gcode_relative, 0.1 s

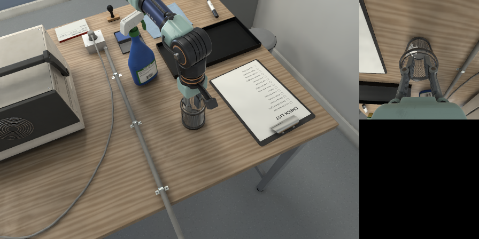R 381 104 936, 0 0 -100, 15 -99 0, 22. Camera 765 -69 1538, -50 16 -85, 40 91 -7

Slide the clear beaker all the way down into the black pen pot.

G91 G1 X0.8 Y0.5 Z2.2 A0.0 B0.0 C0.0 S21.5
